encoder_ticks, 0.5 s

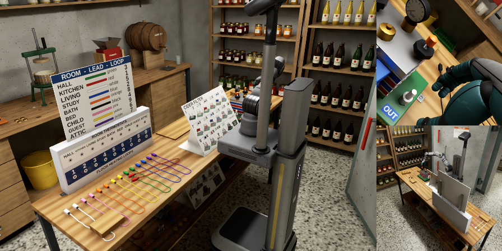R joints 99 49 31 61 16 73 -86, 236 -476 171, 1 8 -100, 100 9 2, 39, tips 13 13 105, 19 65 105, 5 66 105. Torso joints 594. Base. Camera -508 1310 823, 55 -71 -44, -80 -60 -4
3175,2605,2402,2748,2228,2884,1070,39,13,13,105,19,65,105,5,66,105,594,0,0,2048

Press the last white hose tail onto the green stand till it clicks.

3268,2504,2409,2802,2256,2967,1040,40,13,14,104,19,65,105,5,65,105,594,0,0,2048
